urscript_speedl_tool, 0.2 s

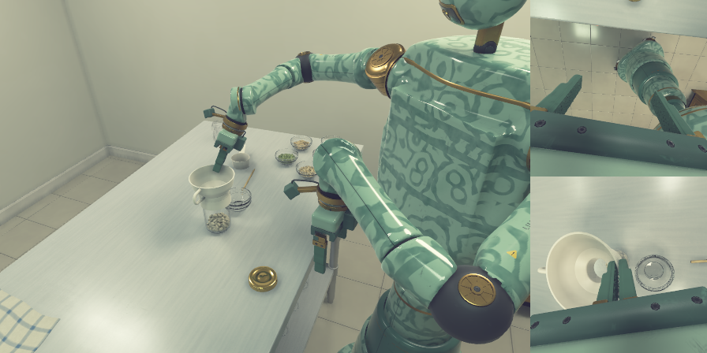R -159 555 922, -42 90 -15, 15 23 96, 4. L 115 540 560, 0 100 1, 52 -1 86, 102. Camera 729, -2 54 84, 100 4 0

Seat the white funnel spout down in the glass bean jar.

speedl(in_tool([0.002, 0.000, 0.000, 0.00, 0.00, 0.00]), a=5) # right
rq_move(172) # right
speedl(in_tool([0.000, 0.000, 0.000, 0.00, 0.00, 0.00]), a=5) # left
rq_move(19) # left
